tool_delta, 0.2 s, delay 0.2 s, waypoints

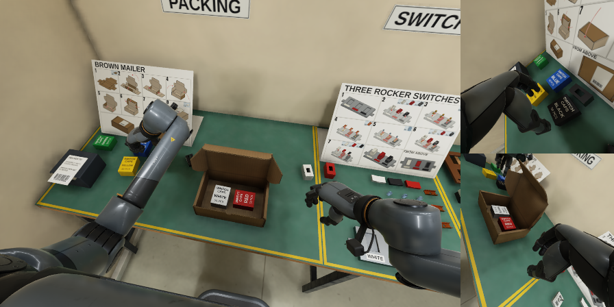R 233 532 225, -5 100 6, -39 -7 92, 33, tips 17 22 124, 26 71 124, 6 71 125, -15 72 121. L -292 586 476, 0 100 -1, 98 0 -22, 69, tips 16 -4 124, 27 -89 125, 6 -89 124, -13 -40 66. Base. Head 10 52. Camera 1513, 0 79 62, 100 0 0

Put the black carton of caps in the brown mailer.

R501500499500500500501t500501500i500501501m500500500r500500500 L506502516500500500501t500500500i500501500m500499500r500500500 B500500500
